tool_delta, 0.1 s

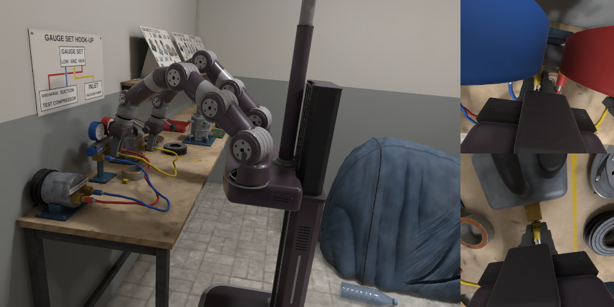R -334 470 1419, -21 98 2, 13 0 99, 17. L -418 426 1188, -28 96 4, 13 0 99, 17. Base. Camera 1347, 3 32 95, 100 -8 0

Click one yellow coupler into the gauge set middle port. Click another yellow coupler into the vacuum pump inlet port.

R512500502500503500483 L512501502499502500483 B500500500
